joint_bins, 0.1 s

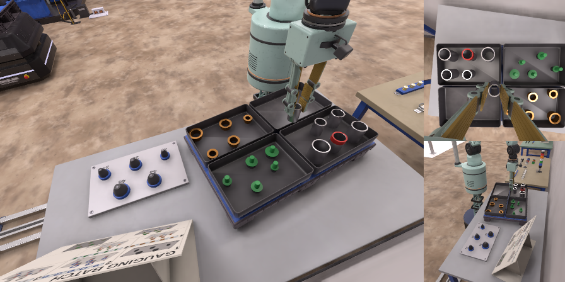R joints 119 33 125 2 22 -31, -265 -537 240, 1 -1 -100, -100 0 -1, 35. Torso joints 223. Base. Camera -647 -920 666, 16 62 -77, 94 -32 -7

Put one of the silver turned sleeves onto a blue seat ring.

136 129 125 128 130 120 1 128 128 128 128
